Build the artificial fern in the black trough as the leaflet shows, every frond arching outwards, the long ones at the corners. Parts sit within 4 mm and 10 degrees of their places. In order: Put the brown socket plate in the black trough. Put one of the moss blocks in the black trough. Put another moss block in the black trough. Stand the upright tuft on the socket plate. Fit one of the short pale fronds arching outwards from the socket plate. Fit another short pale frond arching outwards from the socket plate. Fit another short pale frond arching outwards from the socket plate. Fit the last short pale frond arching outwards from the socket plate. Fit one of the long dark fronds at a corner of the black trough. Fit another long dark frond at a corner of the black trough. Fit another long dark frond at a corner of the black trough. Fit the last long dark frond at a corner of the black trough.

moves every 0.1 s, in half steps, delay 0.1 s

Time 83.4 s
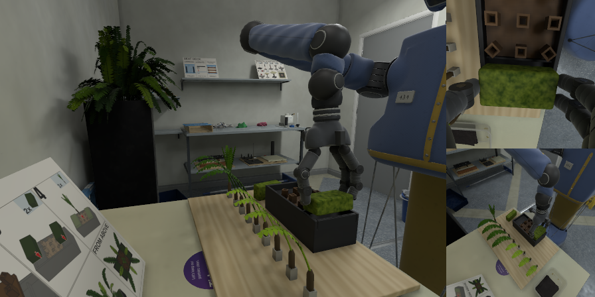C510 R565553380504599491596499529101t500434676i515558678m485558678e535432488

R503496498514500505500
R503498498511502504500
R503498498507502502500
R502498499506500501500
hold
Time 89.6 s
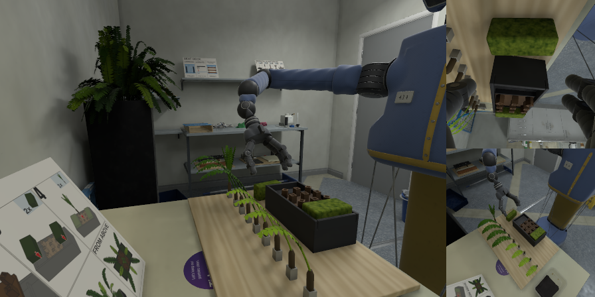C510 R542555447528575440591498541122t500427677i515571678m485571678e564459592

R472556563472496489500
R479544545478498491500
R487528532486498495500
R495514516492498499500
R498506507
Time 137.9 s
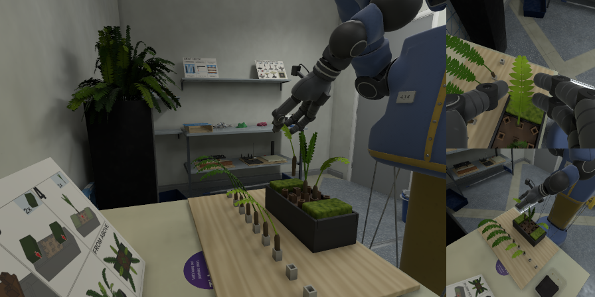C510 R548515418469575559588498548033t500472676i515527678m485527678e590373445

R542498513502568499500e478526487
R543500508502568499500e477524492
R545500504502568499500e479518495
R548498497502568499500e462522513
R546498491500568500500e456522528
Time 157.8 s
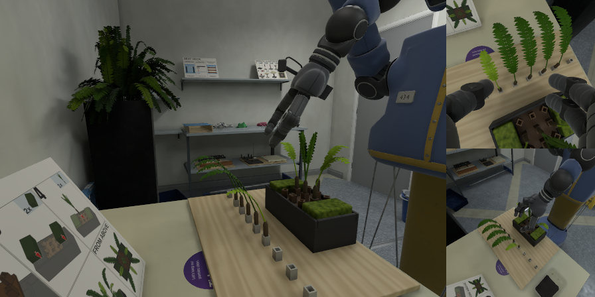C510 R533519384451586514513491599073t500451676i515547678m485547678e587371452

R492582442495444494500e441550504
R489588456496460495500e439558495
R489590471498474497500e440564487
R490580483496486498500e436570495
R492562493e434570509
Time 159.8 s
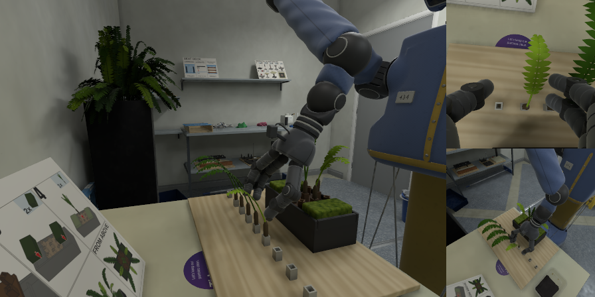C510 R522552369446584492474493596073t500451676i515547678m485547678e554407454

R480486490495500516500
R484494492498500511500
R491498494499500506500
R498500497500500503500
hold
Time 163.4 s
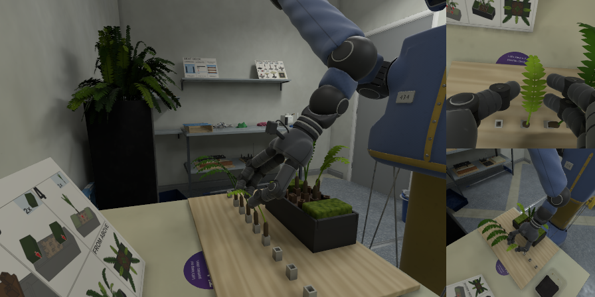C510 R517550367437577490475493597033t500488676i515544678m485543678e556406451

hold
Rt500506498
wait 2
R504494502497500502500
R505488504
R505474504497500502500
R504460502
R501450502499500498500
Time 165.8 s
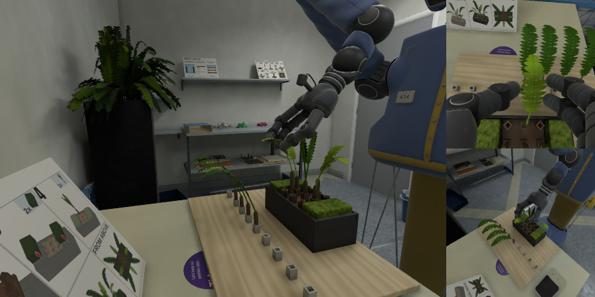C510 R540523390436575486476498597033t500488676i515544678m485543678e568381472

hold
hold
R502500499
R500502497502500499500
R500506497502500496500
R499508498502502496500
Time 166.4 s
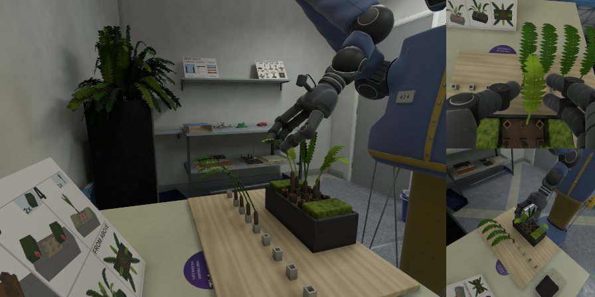C510 R540524390436576486476497597033t500488676i515544678m485543678e568381472

R500508500503502498500
R503508498502500499500
R503508498
R504508499
R504508499
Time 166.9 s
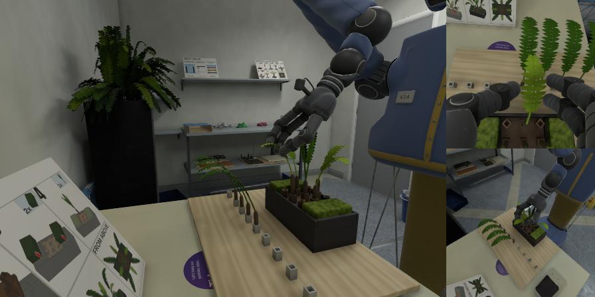C510 R539527390438578488476496597033t500488676i515544678m485543678e566383471

R503508498
R503508498
R504508499
R504508499
R504508499
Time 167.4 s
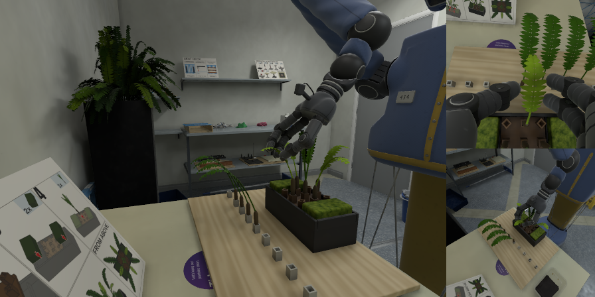C510 R540530390438577488476496597033t500488676i515544678m485543678e565385470

R503508500e496506495
R503508500
R504504499
hold
hold
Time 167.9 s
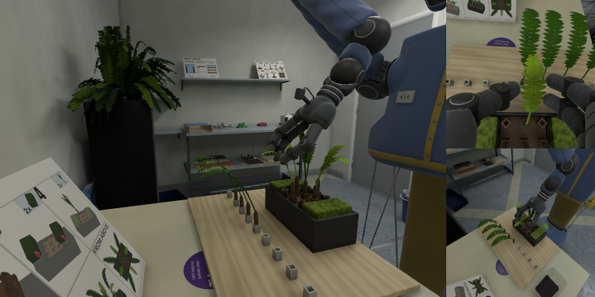C510 R540532390438577488476496597033t500488676i515544678m485543678e565386468

R502500499t500503499i500497500m500497500
Rt500501500i500499500m500499500
R503498500t500498500i500502500m500502500
R503498500t500497500i500503500m500503500
Rt500496500i500504500m500504500
Rt500488500i500508500m500508500
Rt500472500i500515500m500515500
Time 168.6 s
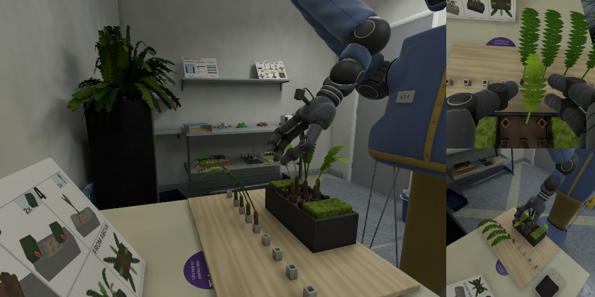C510 R540532391438578488476496597039t500485676i515547678m485546678e564386468

Rt500471500i500511500m500511500
Ri500504500m500504500
Ri500497500m500497500
Ri500495500m500495500
Ri500494500m500494500
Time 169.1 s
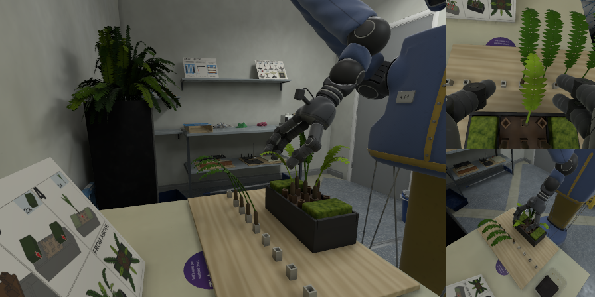C510 R540532391438578488476496597081t500454676i515558678m485557678e564386468

Ri500493500m500493500
Ri500493500m500493500
Ri500493500m500494500
hold
hold
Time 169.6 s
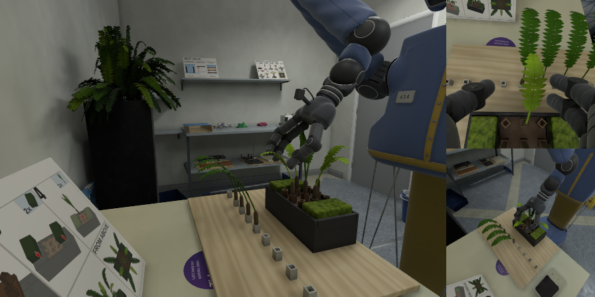C510 R540532391438578488476496597072t500453676i515548678m485548678e564386468

R503498500i500499500
hold
R501498502
hold
hold
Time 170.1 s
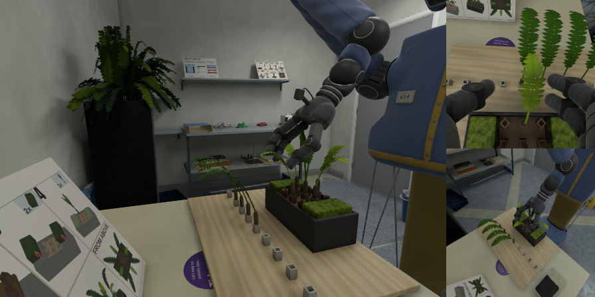C510 R540532391438578488476496597071t500453676i515546678m485546678e564386469

hold
R503480498
R503458498t500504500i500496500m500496500
R499430498502500499500t500506500i500494500m500494500
R486416495502500496500t500503500i500497500m500497500e520462557
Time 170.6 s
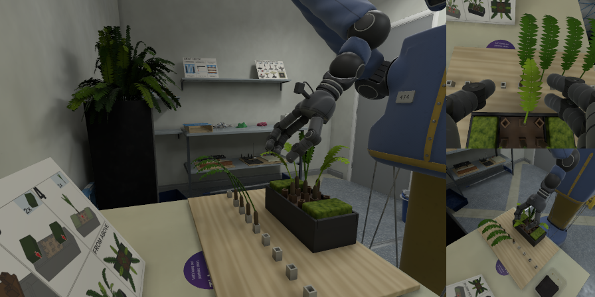C510 R540527391438578488476496597067t500455676i515544678m485544678e566384471

R450438487503500488500t500502500i500497500m500497500e498488564
R414472474506500478500t500505500i500495500m500495500e469522555
R392496468510500473500
R389500468510500473500t500505500i500495500m500495500
R392498468509498471500m500498500
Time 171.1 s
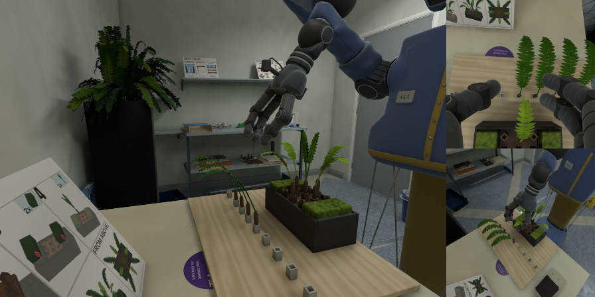C510 R518517385454589493475494597053t500462677i515537678m485537678e561386484

R395496469509498471500m500498500e468546477
R394502471510500470500e472550451
R399512471509500471500e472558431
R414538474506500478500e465572436
R436564480505500486500e454592452
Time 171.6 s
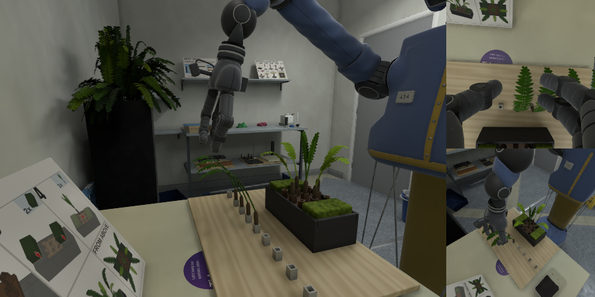C510 R491521378481598501473494596050t500463677i515536678m485536678e553400472

R461570491504500495500e457584472
R482558496
R498534497
R503516498
hold
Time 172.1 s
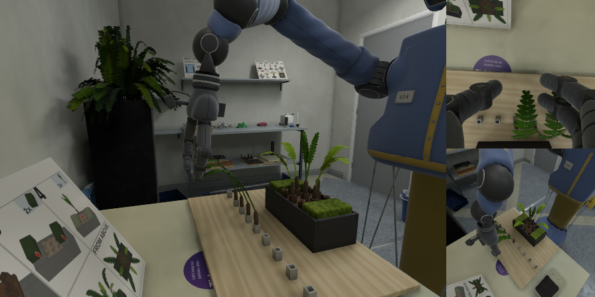C510 R485534377483599502473493596050t500463677i515535678m485536678e547412468

R502502499
hold
hold
R502508499
R499520498
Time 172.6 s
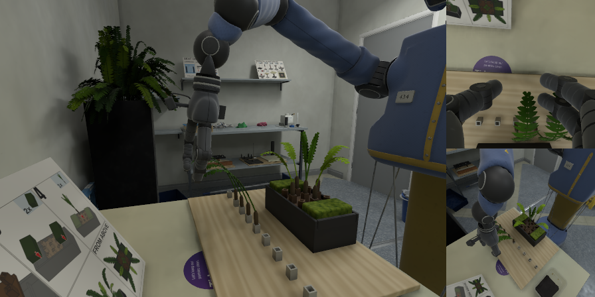C510 R485535377483599502473493596050t500463677i515535678m485536678e547412468

R499528498
R502526499
R513508500500500503500
R525488504499498508500
R530478507498500511500
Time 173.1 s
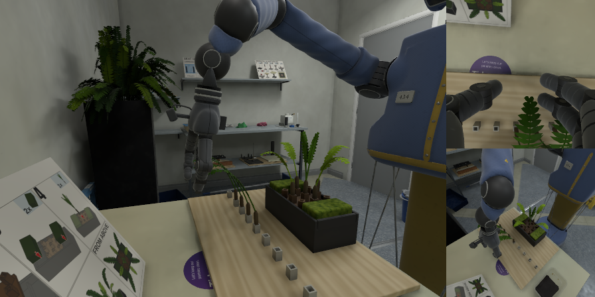C510 R485540377482598502473493596050t500463677i515535678m485536678e545415467

R533478508497500510500
R532482506496500508500
R532488506497500510500
R533492508497500510500
R538494507497500510500
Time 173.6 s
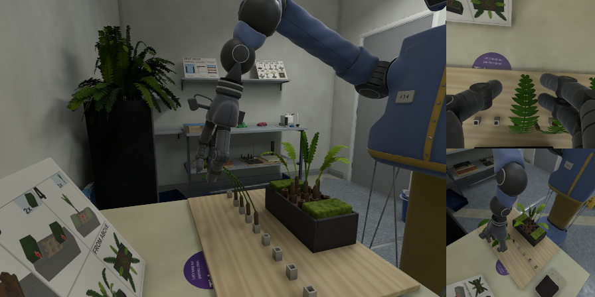C510 R493536379472596499473493596050t500463677i515535678m485536678e547409474

R537498510497500510500
R536502508497500510500
R535506507499500508500
R533510508499500508500
R533512508497500510500
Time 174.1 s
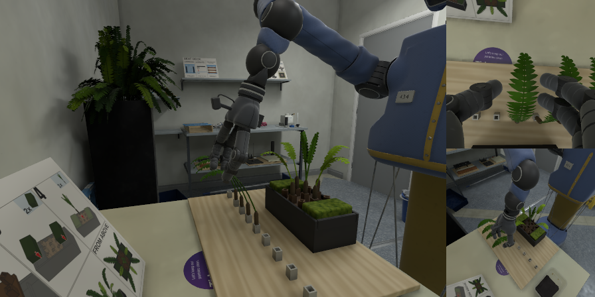C510 R502537381464593497474493596050t500463677i515535678m485535678e548406479

R530514507497500510500e502500499
R521512505498500507500t500503499i500497499m500497499
R510508500t500506499i500495499m500495499
R498504497t500508498i500494499m500494499
R492500496502500499500m500495499
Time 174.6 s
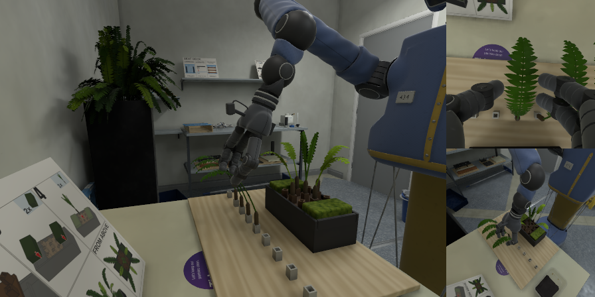C510 R506540383459591495474494596043t500466676i515532677m485532677e548406479

Rt500506499i500495499m500495499
R496498498t500505500i500496500m500496500
Rt500504500
Rt500505499i500495499m500495499
Rt500506499
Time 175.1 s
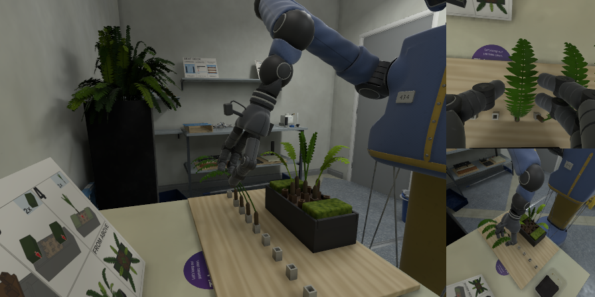C510 R505541383459591496474493596042t500467676i515531678m485531678e548406479

Rt500507498i500494499m500494499
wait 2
R501494502497500500500
R502488503496500501500
R501474504
R502458503
R504446505
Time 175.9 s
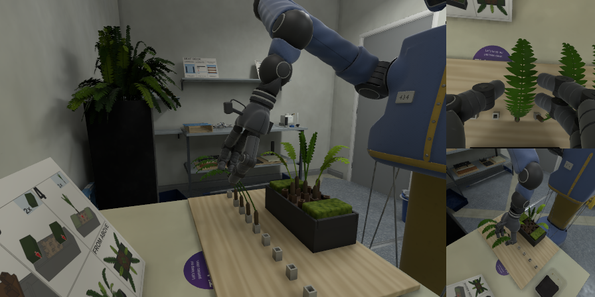C510 R505537383459591494474495596042t500467676i515531678m485531678e549404482

R503438508497500500500
R505424521496504501500e518462541
R514416539497508500500e525454551
R523416558498516501500e529452556
R534426569500524503500e530456550
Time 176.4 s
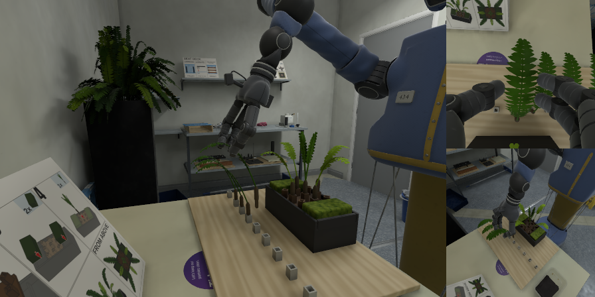C510 R506521388458591493477497597042t500467676i515531678m485531678e554395491

R545432571501532504500e533454535
R555434564501542504500e539452516
R565434554501552502500e541452492
R572436544503558500500e547448470
R572442536502562499500e571430448
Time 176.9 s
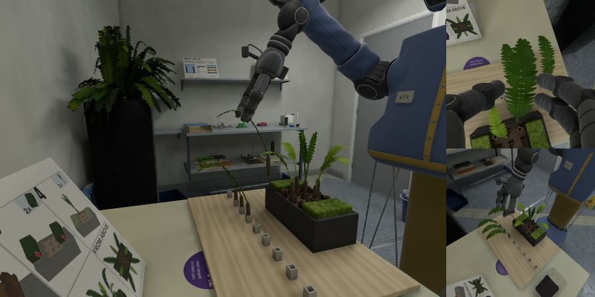C510 R519503406455589505509499600042t500467676i515531678m485531678e564381499

R569450533503566498500e593418434
R565462534503566498500e592426432
R561472535502566499500e570450443
R555484537502566499500e539476459
R550492538503564498500e534482462
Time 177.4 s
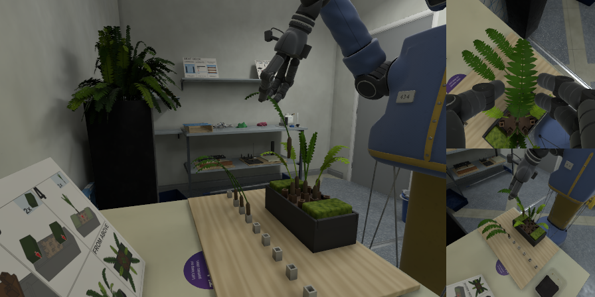C510 R536492417465589529562499578042t500467676i515531678m485531678e585363486

R549498533503564498500e523490468
R552496526502566499500e507498480
R555498521502566499500e512494479
R555500517500566497500e504498485
R558500507500566497500e483512500
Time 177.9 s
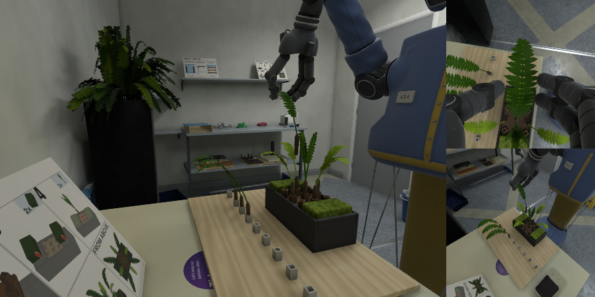C510 R550491426488589543595498531042t500467676i515531678m485531678e591359481

R558500502500566497500e484512505
R559500496502564499500e489506506
R562498489502564499500e473516520
R559498482500566497500e447532539
R553500478500566497500e434544552
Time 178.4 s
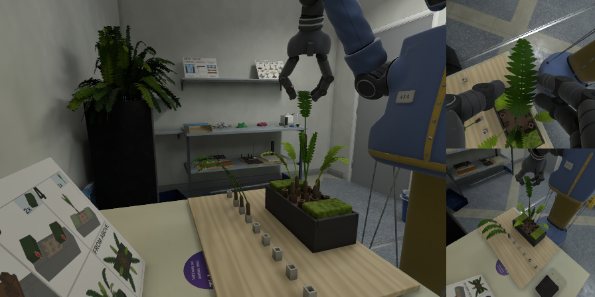C510 R568491426516589542594498467042t500467676i515531678m485531678e586362487

R550500470500566497500e426554558
R548500464499566498500e420564564
R545500457499564498500e418572568
R543500453499564498500e417582566
R535500449499566496500e419588565
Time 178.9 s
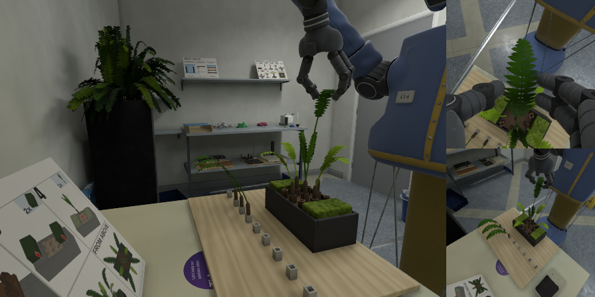C510 R580491417536590526560499420042t500467676i515531678m485531678e567378502

R528500447498566497500e425592563
R521500445499566498500e432592560
R517498443499566498500e439592552
R510498440498566497500e447586546
R505500439498566497500e454578539
